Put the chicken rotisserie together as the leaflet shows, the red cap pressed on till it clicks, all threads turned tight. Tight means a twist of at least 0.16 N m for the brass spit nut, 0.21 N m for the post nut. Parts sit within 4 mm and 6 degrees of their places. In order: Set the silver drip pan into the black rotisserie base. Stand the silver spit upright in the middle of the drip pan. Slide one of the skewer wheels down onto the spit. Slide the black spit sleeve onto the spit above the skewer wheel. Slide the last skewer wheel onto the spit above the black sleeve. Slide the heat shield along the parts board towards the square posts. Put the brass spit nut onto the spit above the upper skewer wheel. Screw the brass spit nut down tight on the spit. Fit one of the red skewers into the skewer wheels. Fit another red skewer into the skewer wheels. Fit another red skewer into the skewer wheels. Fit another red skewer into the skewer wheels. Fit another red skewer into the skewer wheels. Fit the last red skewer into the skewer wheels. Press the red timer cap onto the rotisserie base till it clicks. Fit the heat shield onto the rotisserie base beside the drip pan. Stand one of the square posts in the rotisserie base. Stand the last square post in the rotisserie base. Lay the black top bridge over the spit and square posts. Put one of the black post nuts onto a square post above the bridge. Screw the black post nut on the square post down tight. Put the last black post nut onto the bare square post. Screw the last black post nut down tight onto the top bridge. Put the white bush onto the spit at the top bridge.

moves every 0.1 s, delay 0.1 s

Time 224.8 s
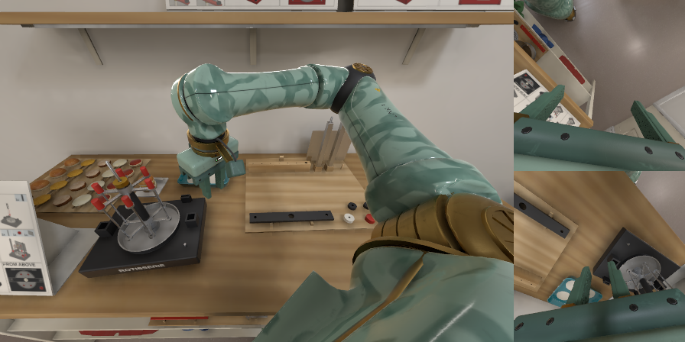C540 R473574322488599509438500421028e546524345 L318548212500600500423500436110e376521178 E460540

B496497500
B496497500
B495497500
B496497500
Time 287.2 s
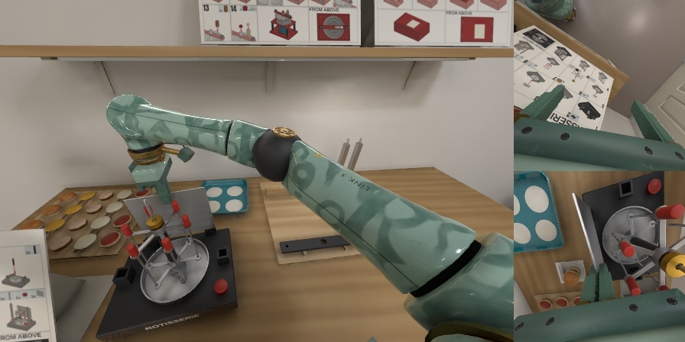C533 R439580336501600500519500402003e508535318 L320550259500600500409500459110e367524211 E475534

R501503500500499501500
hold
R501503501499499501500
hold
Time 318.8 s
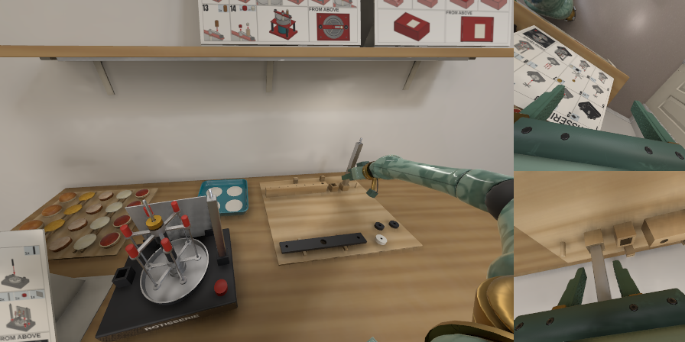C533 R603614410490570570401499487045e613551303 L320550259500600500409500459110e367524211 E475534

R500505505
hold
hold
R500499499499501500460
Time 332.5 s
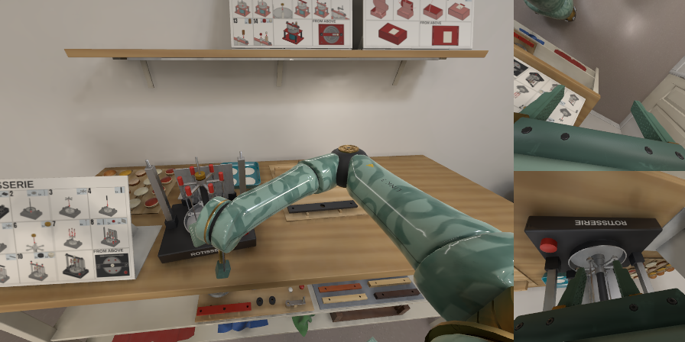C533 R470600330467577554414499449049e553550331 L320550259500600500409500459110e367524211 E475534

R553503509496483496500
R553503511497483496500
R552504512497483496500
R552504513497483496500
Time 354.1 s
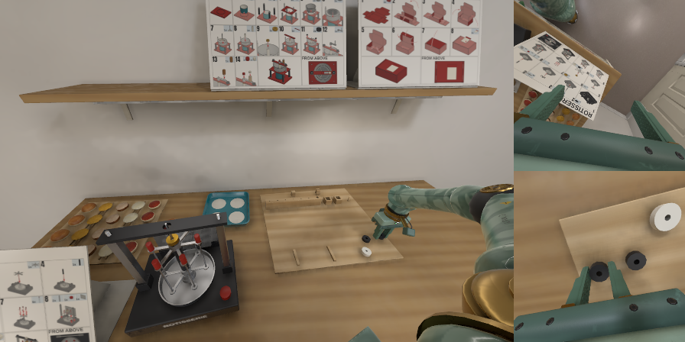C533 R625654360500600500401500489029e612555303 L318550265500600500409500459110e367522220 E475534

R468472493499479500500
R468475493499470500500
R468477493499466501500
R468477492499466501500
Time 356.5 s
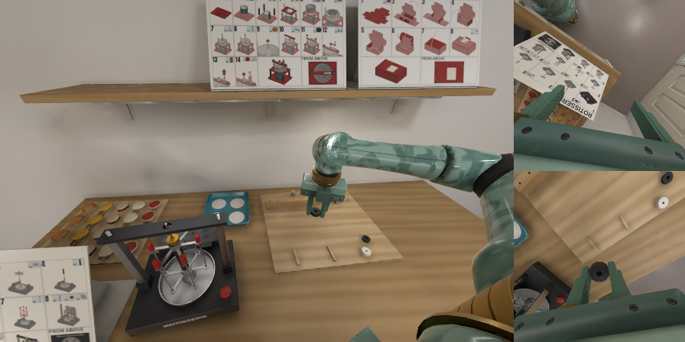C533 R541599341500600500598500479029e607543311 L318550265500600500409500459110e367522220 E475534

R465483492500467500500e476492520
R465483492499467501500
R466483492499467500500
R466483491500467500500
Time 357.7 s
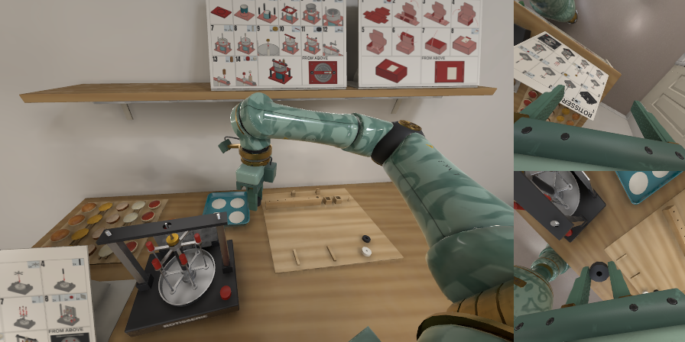C533 R496577331500600499527500596029e567536331 L318549265500600500409500459110e367522220 E475534

R463489491500471500500
R464490491500478501500
R471493493501487501500
R480497495
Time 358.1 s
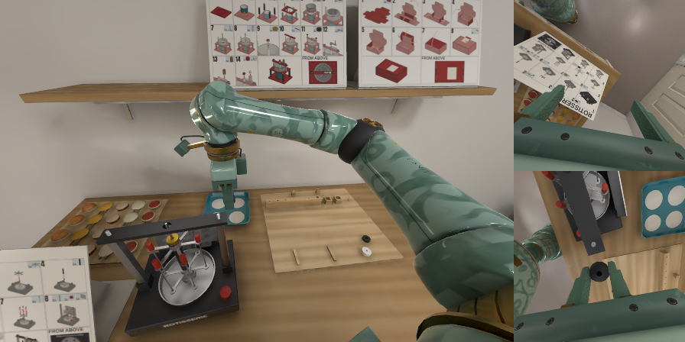C533 R480573327501600499485501599029e550535333 L318549265500600500409500459110e368522220 E475534

R490499497
hold
hold
hold
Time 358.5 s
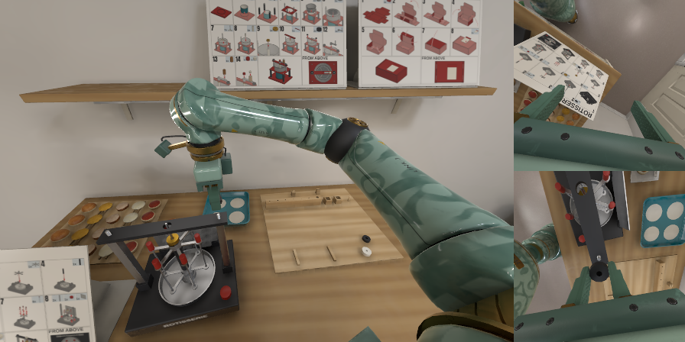C533 R474572326500600500481500598029e544535332 L318549265500600500409500459110e368522220 E475534

R500499500
hold
R500504500
R501513499
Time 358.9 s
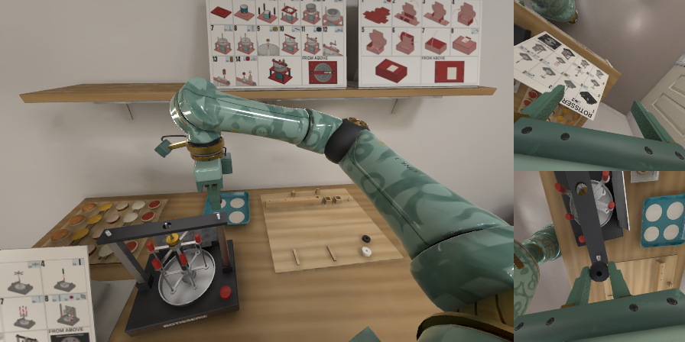C533 R474572326500600500481500598029e544535332 L318549265500600500409500459110e368522220 E475534

R501519499
R501520499
R500517499
R500513499
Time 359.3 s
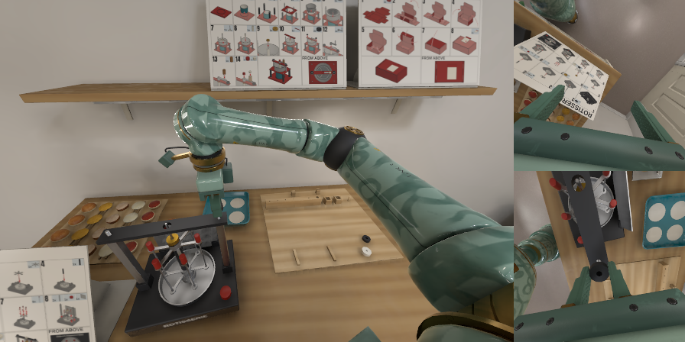C533 R474579326500600500481500598029e544540333 L318549265500600500409500459110e368522220 E475534

R501509499
hold
hold
hold
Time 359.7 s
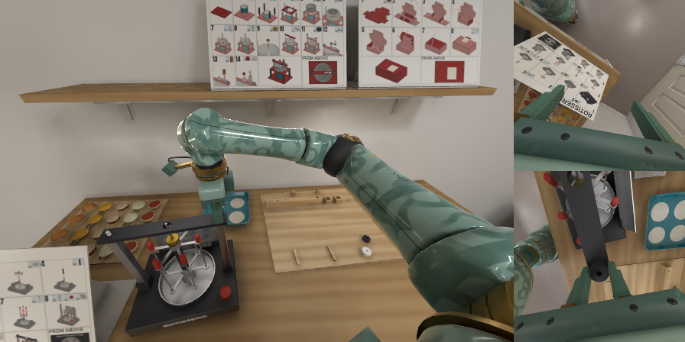C533 R474583326500600500481500598029e545544333 L318549265500600500409500459110e368522220 E475534

hold
R500501500
R500502500
hold
hold
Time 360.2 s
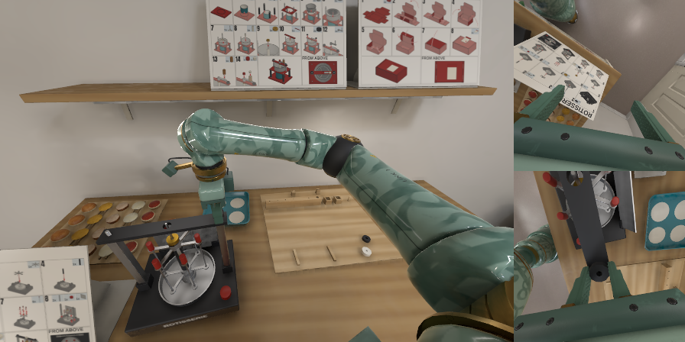C533 R474584326500600500481500598029e545544333 L318549265500600500409500459110e368522220 E475534

R500500499500513500500
R500500499500528500500
R501500499499541501500
R501500500499550501500
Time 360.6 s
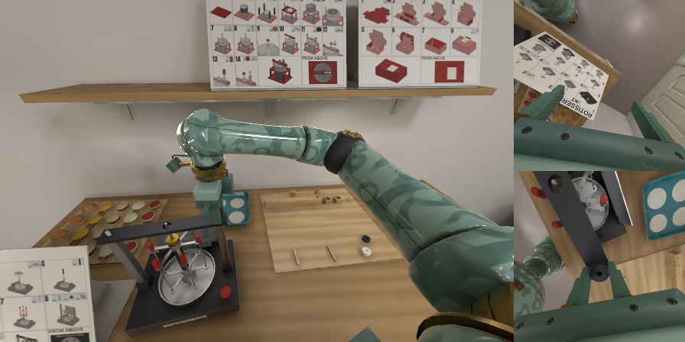C533 R474584326500600500508500600029e545542333 L318549265500600500409500459110e368522220 E475534

R500500499500554500500
R500500499500554500500
R500500499500554500500
R500500499499554500500
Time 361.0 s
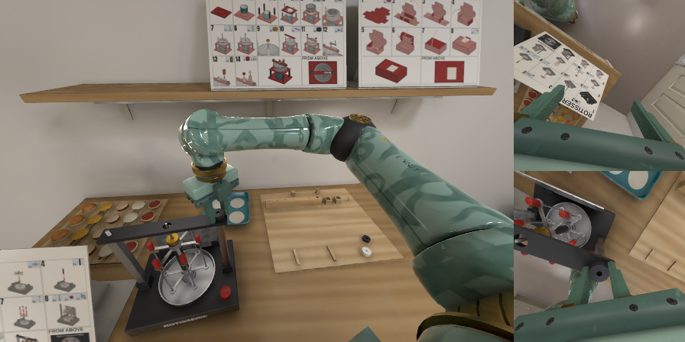C533 R474584326500600500577500564029e546534332 L318549265500600500409500459110e368522220 E475534

R500500500499554500500
R500500500500554500500
R500500499500554500500
R500500499500554500500
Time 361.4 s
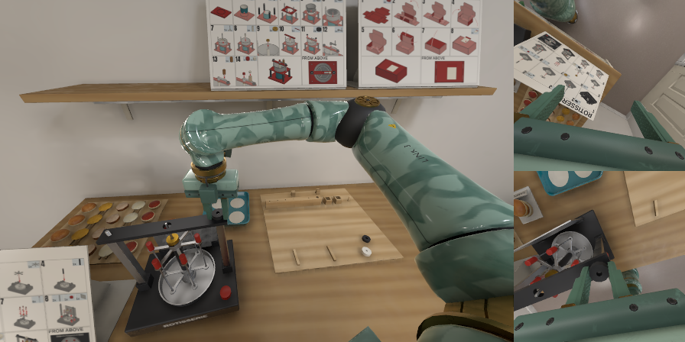C533 R474584326500600500599500488029e546525331 L318549265500600500409500459110e367522220 E475534

R500500500499554500500
R500500500499555500500
R500500500500554500500
R500500500500554500500
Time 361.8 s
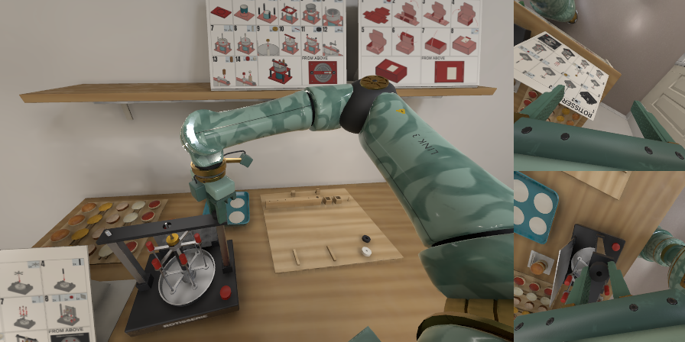C533 R473584326500600500560500420029e545517328 L318549265500600500409500459110e367522220 E475534

R500500500499554500500
R501500500499554500500
R501500500500555500500e493477488
R501500500499555500500e493482490
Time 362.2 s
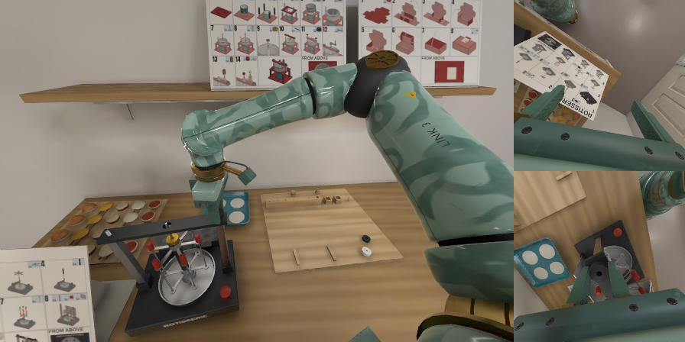C533 R474584326500600500483500401029e544509325 L318549265500600500409500459110e367522220 E475534

R501500500499554500500e497494496
R501501500499554500500e498499499
R501501500499554500500e499501500
R501501499499554500500e500503502
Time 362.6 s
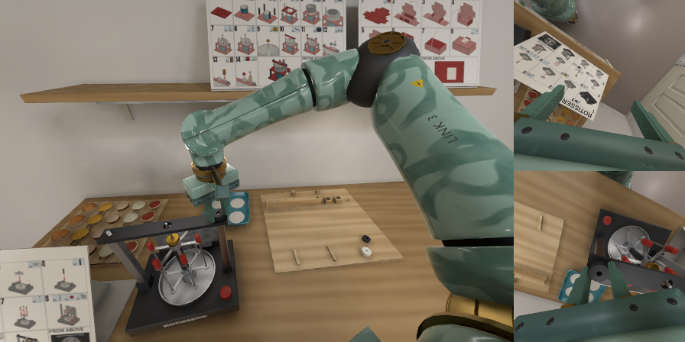C533 R474584326500600500417500444029e542504322 L318550265500600500409500459110e367522220 E475534

R501501499499554500500e500503502
R501501499499554500500e500501501
R501501499499554500500e497495496
R501501499500554500500
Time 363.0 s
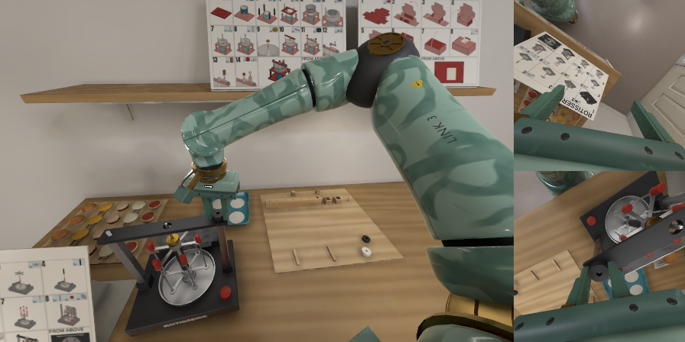C533 R474584326500600500402500521029e542504322 L318550265500600500409500459110e367522220 E475534

R501501499500555499500
R501501499500553499500
R501501500500545500500
R501501500500535500500
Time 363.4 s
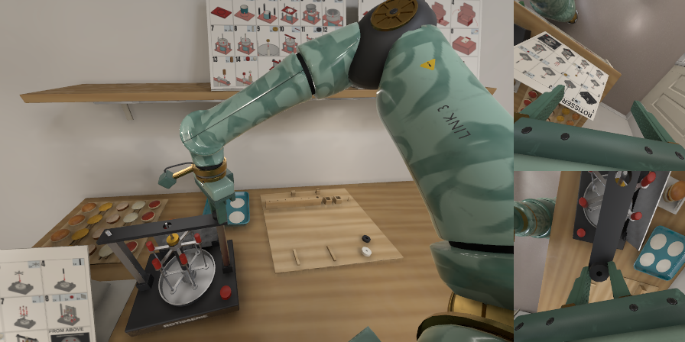C533 R474584326500600500446500584029e538497317 L318550265500600500409500459110e368522220 E475534

R501501500500520500500
hold
hold
R500501500500500500511
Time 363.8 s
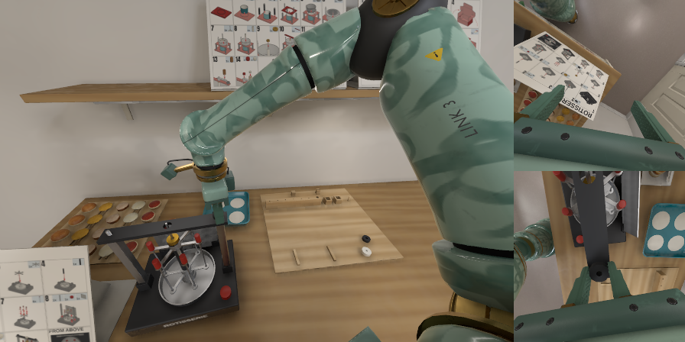C533 R474584326500600500469500595029e536493314 L318550265500600500409500459110e368522220 E475534

hold
hold
R501499499
R501499499500497500500
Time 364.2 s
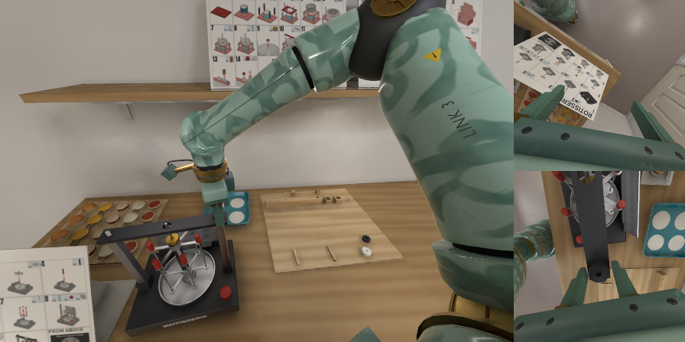C533 R474585326500600500470500595040e536494313 L318549265500600500409500459110e368522220 E475534

R500499499500486500500
R500499499500472500500
R500499500500459500500
R501499500500450500500
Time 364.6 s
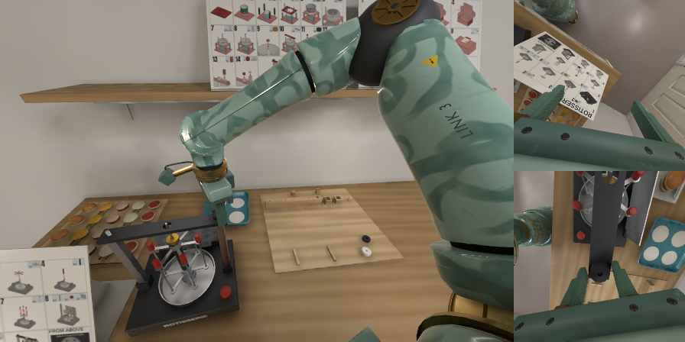C533 R474584326500600500444500583040e538496315 L318549265500600500409500459110e368522220 E475534

R500499500500446500500e513526520
R500500500500445500500
R500500501500445500500
R500500500500445500500
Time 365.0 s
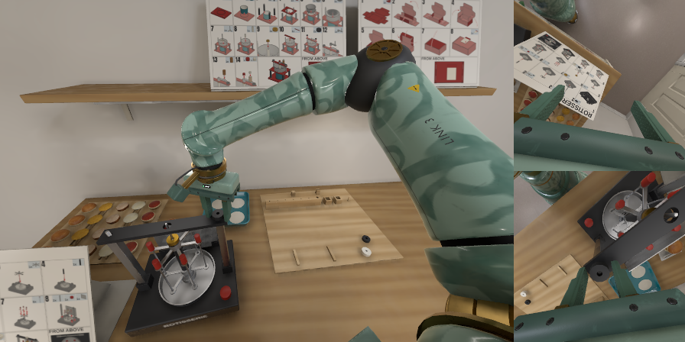C533 R474584326500600500401500517040e542506323 L318550265500600500409500459110e367522220 E475534

R500500499500445500500
R501500499500445500500
R500500499500445500500
R500500500500445501500
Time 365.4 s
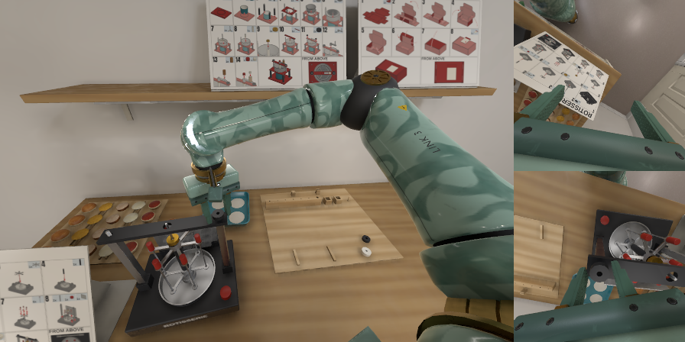C533 R474584326500600500421500439040e545515328 L318550265500600500409500459110e367522220 E475534

R500500500500445501500
R500500499501445500500
R500500499501445500500
R500500499500445500500
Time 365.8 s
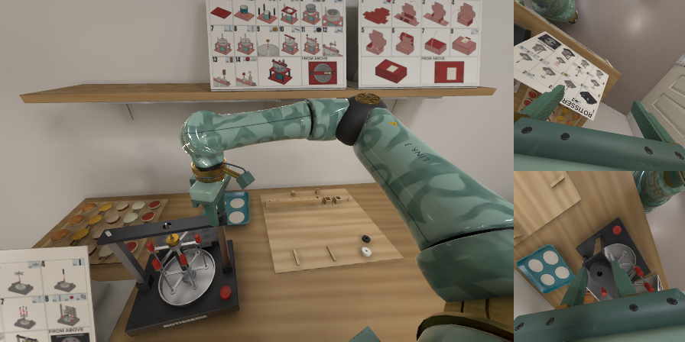C533 R473584326500600500491500400040e546524330 L318550265500600500409500459110e367522220 E475534

R501500499500445500500
R501500500500446500500
R500500499500445500500
R500500499501445500500
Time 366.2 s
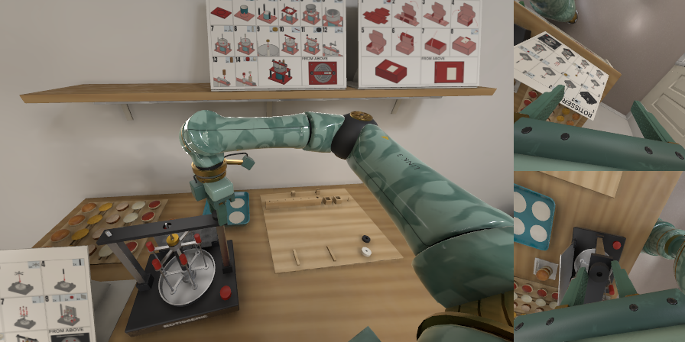C533 R474584326499600499566500425040e546532332 L318550265500600500409500459110e367522220 E475534

R500500499501445500500
R501500499500445500500
R501500499500445500500
R501499500500445500500
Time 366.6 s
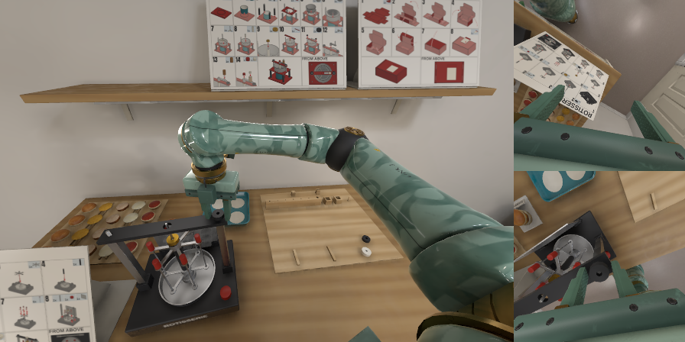C533 R474584326500600500600500498040e545540333 L318550265500600500409500459110e367522220 E475534

R501499500500445500500
R500500500500445500500e496521499
R500500499500445500500
R500500499500445500500e498509499
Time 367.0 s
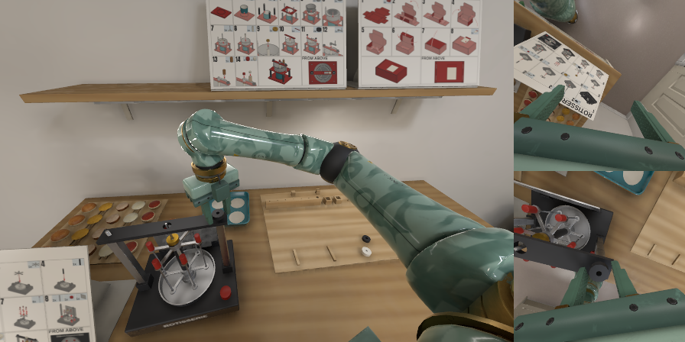C533 R474584326500600499569501572040e544548333 L318549265500600500409500459110e367522220 E475534

R501499500500446501500e499504499
R501500500500446501500e501501500
R501500500500445500500e500500500
R501499500501445500500e500501500
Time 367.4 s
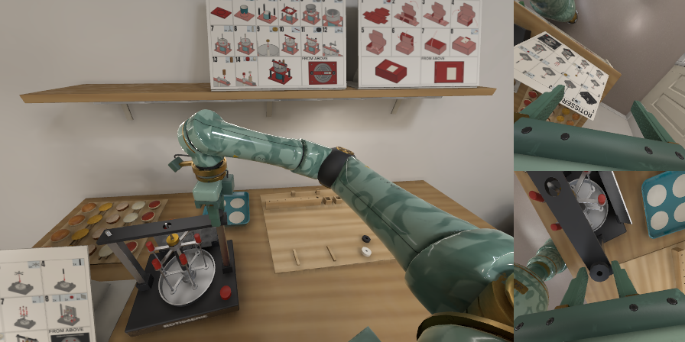C533 R474584326500600499495501600040e543551332 L318550265500600500409500459110e367522220 E475534

R500499500500445500500
R500500500500446500500
R500500500500454500500
R501500500500464500500
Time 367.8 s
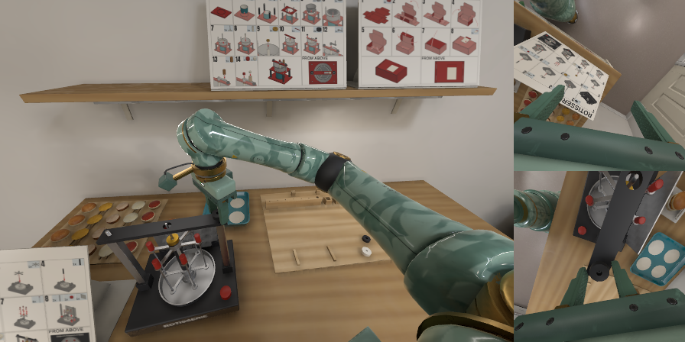C533 R474584326500600500425500566040e542554332 L318550265500600500409500459110e368522220 E475534

R501500500500480500500
hold
R500500499500499500500
hold
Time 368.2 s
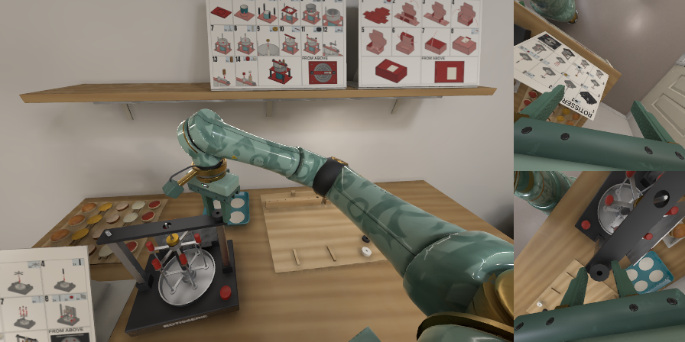C533 R474584326500600500411500545040e541557331 L318549265500600500409500459110e367522220 E475534

hold
hold
R500499500500501500460
hold
hold
